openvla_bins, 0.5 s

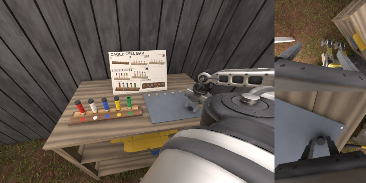R 322 95 550, 0 78 62, 67 46 -58, 38. L -446 155 -4, 0 78 62, 72 -43 54, 110. Base. Head -44 38. Camera 437, 0 -78 -62

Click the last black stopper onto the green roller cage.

124 122 124 128 128 128 1 128 128 128 128 128 128 255 128 128 128 128 128
